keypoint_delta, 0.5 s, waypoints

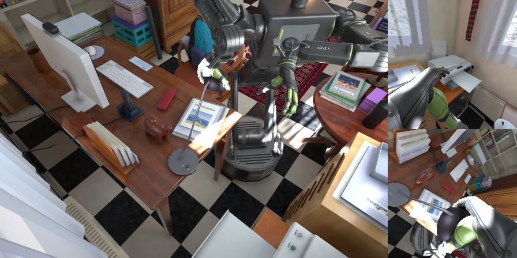R 77 561 641, 34 94 6, -75 23 61, 78, tips 15 -9 124, 21 87 125, 4 81 125, -13 88 122, -28 81 109. L 276 599 579, -58 70 -42, -40 20 89, 96, tips 15 25 116, 21 -118 116, 4 -119 118, -13 -120 114, -28 -116 93. Camera 935, 0 79 61, 100 0 0

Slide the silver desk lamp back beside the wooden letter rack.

R460501503490505540496495494t501539503i499483500m501490498r501495500l500500500 L499500501t499500500l500500500
